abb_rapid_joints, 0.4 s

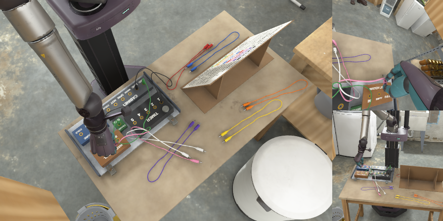R joints 49 51 21 105 -83 13 75, 475 -238 155, -19 14 -97, 82 -52 -24, 0, tips 14 36 124, 17 57 126, 7 45 63, -10 43 56, -22 42 51. Torso joints 865. Base. Camera 845 -233 1149, -33 21 -92, 63 77 -5
MoveAbsJ [48.8,51.2,20.7,105.4,-83.4,12.6,74.7], vmax, fine, tool0;
g_MoveTo 0.0;
Set_thumb [13.7,36.4,124.0];
Set_index [17.1,56.9,126.0];
Set_middle [6.8,44.9,62.8];
Set_ring [-9.9,43.3,56.1];
Set_little [-22.2,41.6,50.8];
Set_torso [865.1];
Set_base [0.0,0.0,0.0];

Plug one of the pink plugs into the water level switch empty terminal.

MoveAbsJ [77.6,61.8,39.0,109.3,-117.9,6.8,90.1], vmax, fine, tool0;
Set_thumb [15.6,48.4,120.1];
Set_index [17.3,46.5,122.5];
Set_middle [6.8,45.0,62.7];
Set_ring [-10.0,43.5,56.0];
Set_little [-21.0,41.6,50.9];
Set_base [0.2,0.0,0.0];
